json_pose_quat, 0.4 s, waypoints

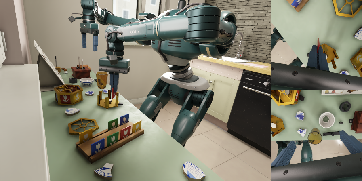R 354 -315 234, 0 0 -100, 0 -100 0, 110. L 413 1 109, 0 1 -100, 62 -79 0, 2. Base. Camera 784 520 339, -65 -68 -34, -74 67 8
{"right": {"position": [0.354, -0.315, 0.234], "rotation": [0.000, 1.000, 0.000, 0.000], "gripper": 0.110}, "left": {"position": [0.413, 0.001, 0.109], "rotation": [0.003, -0.945, -0.327, -0.002], "gripper": 0.002}, "base": [0.000, 0.000, 0.000]}

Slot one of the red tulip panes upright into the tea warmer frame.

{"right": {"position": [0.354, -0.315, 0.233]}, "left": {"position": [0.353, -0.053, 0.105], "rotation": [0.003, -0.906, -0.424, -0.001], "gripper": 0.000}}
